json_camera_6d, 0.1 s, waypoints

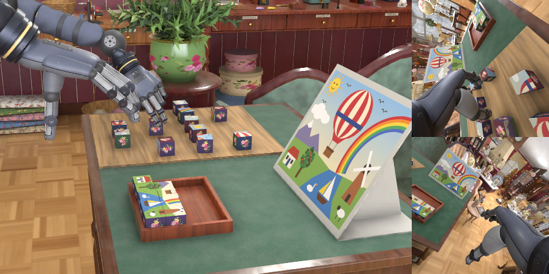R -163 -22 816, 19 90 39, 95 -26 15, 96, tips 15 -12 123, 21 106 124, 4 106 125, -13 107 122, -28 104 102. L -139 -58 1554, 38 74 55, -47 -36 81, 66, tips 15 -6 125, 24 -87 125, 7 -87 126, -10 -40 66, -21 -39 59. Camera 578, 2 -94 -35
{"right": {"position": [-0.163, -0.022, 0.816], "rotation": [-0.240, -0.339, 0.910, 0.953, -0.261, 0.155], "gripper": 0.096, "thumb": [0.015, -0.012, 0.123], "index": [0.021, 0.106, 0.124], "middle": [0.004, 0.106, 0.125], "ring": [-0.013, 0.107, 0.122], "little": [-0.028, 0.104, 0.102]}, "left": {"position": [-0.139, -0.058, 1.554], "rotation": [-0.799, 0.563, -0.213, -0.470, -0.362, 0.805], "gripper": 0.066, "thumb": [0.015, -0.006, 0.125], "index": [0.024, -0.087, 0.125], "middle": [0.007, -0.087, 0.126], "ring": [-0.010, -0.040, 0.066], "little": [-0.021, -0.039, 0.059]}}

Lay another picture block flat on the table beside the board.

{"right": {"position": [-0.163, -0.023, 0.816], "rotation": [-0.236, -0.340, 0.910, 0.954, -0.257, 0.152], "gripper": 0.096, "thumb": [0.015, -0.012, 0.123], "index": [0.021, 0.106, 0.124], "middle": [0.004, 0.106, 0.125], "ring": [-0.013, 0.107, 0.122], "little": [-0.028, 0.104, 0.102]}, "left": {"position": [-0.145, -0.072, 1.594], "rotation": [-0.818, 0.574, -0.043, -0.300, -0.362, 0.883], "gripper": 0.065, "thumb": [0.015, -0.006, 0.125], "index": [0.024, -0.087, 0.126], "middle": [0.007, -0.087, 0.126], "ring": [-0.010, -0.040, 0.066], "little": [-0.021, -0.039, 0.059]}}
